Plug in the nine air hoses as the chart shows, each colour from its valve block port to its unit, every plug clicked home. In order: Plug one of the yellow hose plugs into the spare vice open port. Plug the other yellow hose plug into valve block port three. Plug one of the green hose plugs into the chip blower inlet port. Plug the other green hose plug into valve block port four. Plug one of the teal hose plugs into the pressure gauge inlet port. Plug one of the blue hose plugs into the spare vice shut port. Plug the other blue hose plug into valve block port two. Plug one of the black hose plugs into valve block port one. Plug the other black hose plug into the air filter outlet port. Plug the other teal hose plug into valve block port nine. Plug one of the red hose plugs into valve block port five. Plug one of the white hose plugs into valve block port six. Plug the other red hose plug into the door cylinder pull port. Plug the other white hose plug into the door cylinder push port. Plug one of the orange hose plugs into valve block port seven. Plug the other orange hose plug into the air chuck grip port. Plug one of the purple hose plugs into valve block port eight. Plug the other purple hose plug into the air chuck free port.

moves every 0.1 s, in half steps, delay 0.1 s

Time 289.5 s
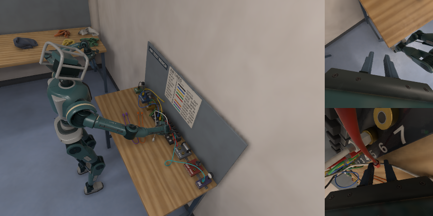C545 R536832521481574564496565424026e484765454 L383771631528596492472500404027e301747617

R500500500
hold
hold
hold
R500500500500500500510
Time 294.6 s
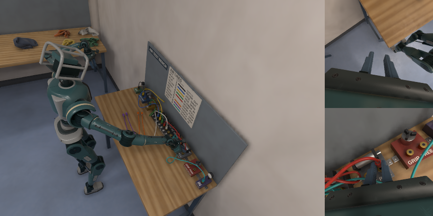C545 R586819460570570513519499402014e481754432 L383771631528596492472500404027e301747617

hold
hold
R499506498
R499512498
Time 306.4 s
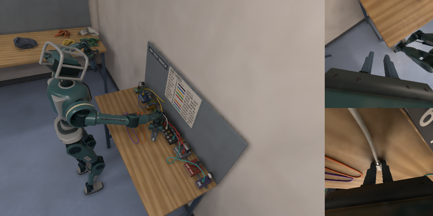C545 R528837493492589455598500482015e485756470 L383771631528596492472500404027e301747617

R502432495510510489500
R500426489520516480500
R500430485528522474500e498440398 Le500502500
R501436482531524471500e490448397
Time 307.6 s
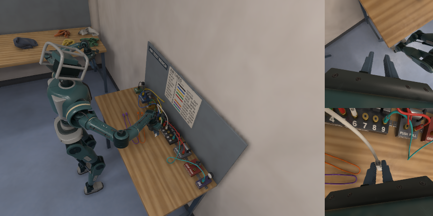C545 R532800479534594502572476434015e473738416 L383771631528596492472500404027e301747618

R546480451530524469500
R551490451531526471500
R557500457531526471500
R563510463530526469500
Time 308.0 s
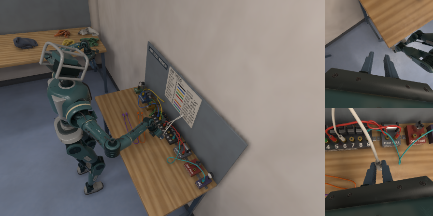C545 R541795468555582514552479417015e464742404 L383771631528596492472500404027e301747618

R561518475530524469500
R557522486527522473500
R549524498524520476500e517504514
R544524507521518478500e523504523
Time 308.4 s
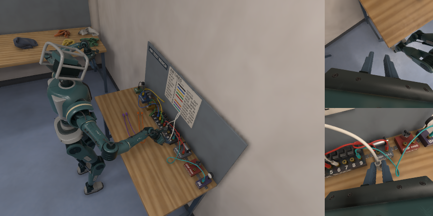C545 R554798462574565518533489406015e462745402 L383771631528596492472500404027e301747618

R548526514520514480500
R550532519517512484500
R547532523
R541528523503504497500
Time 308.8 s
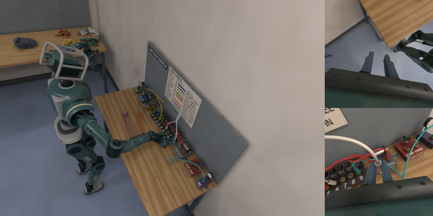C545 R565804465584551518521499402015e468747409 L383771631528596492472500404027e301747617

R524516515
R507506506500500500500
hold
hold
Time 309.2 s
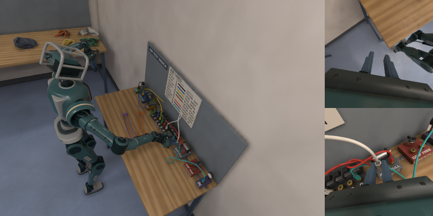C545 R570808468585549517520500402015e472749415 L383771631528596492472500404027e301747618

hold
hold
hold
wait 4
R502518504
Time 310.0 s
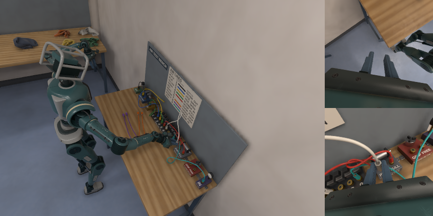C545 R570808468585550517520500402015e472749414 L383771631528596492472500404027e301747618

R502536505
R504544505
R503540503
R505534502
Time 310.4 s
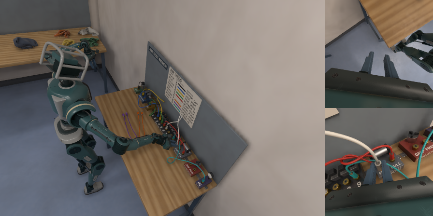C545 R571815468585550517520500402015e474752417 L383771631528596492472500404027e301747617

R512524503
R519514504e512506521
R526508504e517500528
R529502507
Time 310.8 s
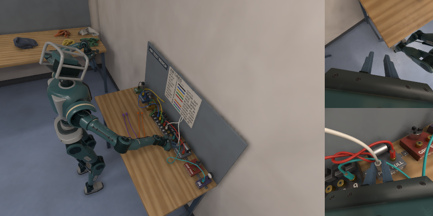C545 R574820469585550517520500402015e476755421 L383770631528596492472500404027e301747617

R529500507
R523500503
R516500502
R507500501
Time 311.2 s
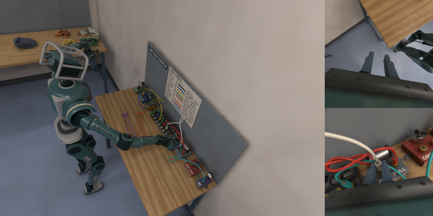C545 R580820470585550517520500402015e478755426 L383771631528596492472500404027e301747617

R503500501
hold
hold
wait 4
R499504498
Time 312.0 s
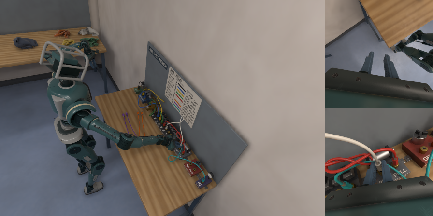C545 R581820470585550517520500402015e479756427 L383771631528596492472500404027e301747617

R499508498
R500512500
R501512502
R500514500
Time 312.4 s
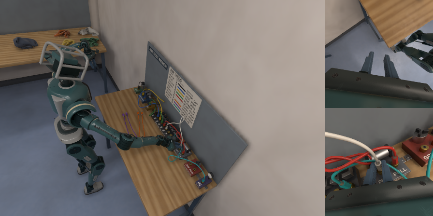C545 R581821470585549517520500402015e479757427 L383771631528596492472500404027e301747617

hold
hold
hold
R500518500
R502526499
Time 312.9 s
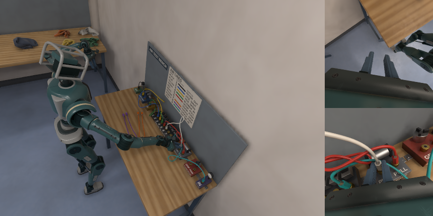C545 R581822470586549517520500402015e479758428 L383771631528596492472500404027e301747617

R502532499
R502536499
R502536499500500504500
R502528499
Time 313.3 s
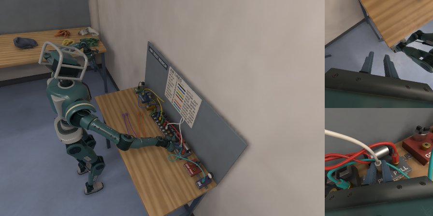C545 R581824470586547517520500402016e479760428 L383771631529595492472500404027e301747617

R502514499
R500502500
R500496500
R500494500
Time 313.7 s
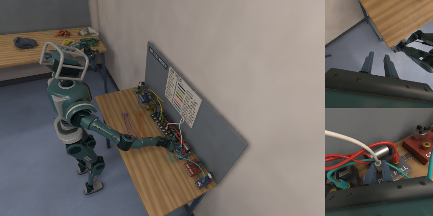C545 R581824470585549517520500402015e479759428 L383771631528596492472500404027e301747617

R500502500
R500508500
R500506500
R499502498
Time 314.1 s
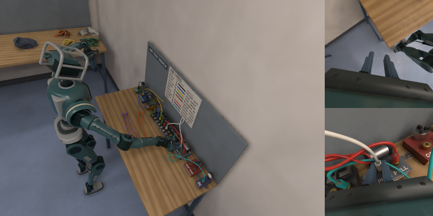C545 R581824470585549517520500402015e479759428 L383770631528596492472500404027e301747617

hold
hold
hold
R500500500500500500512
hold
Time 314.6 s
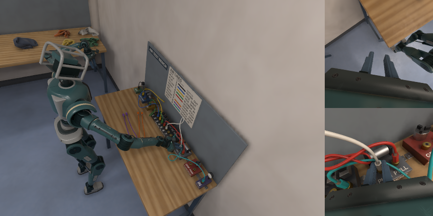C545 R581824470585549517520500402015e479759428 L383771631528596492472500404027e301747617

hold
hold
R490492498
R471478493
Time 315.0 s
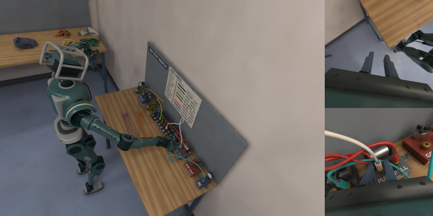C545 R581824470585549517520500402027e479759428 L383771631528596492472500404027e301747617

R450456485
R432438480499500503500e467450430
R423430475498500510500
R422430471495500522500
